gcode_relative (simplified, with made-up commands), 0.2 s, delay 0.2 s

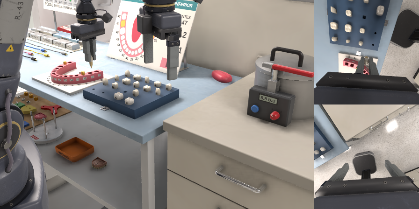R 442 -139 253, 0 1 -100, -12 -99 -1, 110. L 477 359 134, 0 0 -100, -93 -36 0, 13. Base. Camera 35 -781 511, 48 77 -42, 85 -53 -1

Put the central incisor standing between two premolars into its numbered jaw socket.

T2 G91 G1 X-26.4 Y45.9 Z-5.7 A0.1 B0.1 C1.6 S0.3
